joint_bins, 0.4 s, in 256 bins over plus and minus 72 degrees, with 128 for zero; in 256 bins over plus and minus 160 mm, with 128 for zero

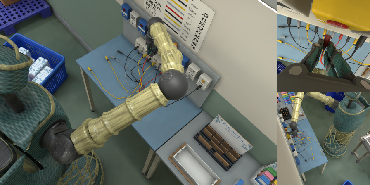R joints 128 31 47 93 -59 -69 59, 810 -176 1123, 4 -1 -100, -24 -97 0, 13. Torso joints 689. Base. Camera -39 -597 2272, 43 24 -87, 58 -81 6

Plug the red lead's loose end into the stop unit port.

126 127 128 123 129 127 125 1 128 128 128 128
